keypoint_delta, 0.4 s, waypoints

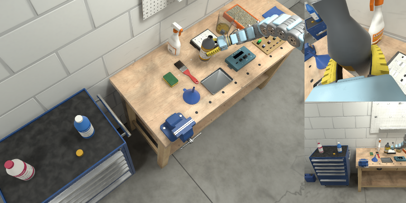R 338 1311 1052, -91 41 -8, -9 -1 100, 73. Base. Camera 1396, -1 89 45, 100 1 0

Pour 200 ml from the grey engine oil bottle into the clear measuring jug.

R483554478500501510502502491 B500500500
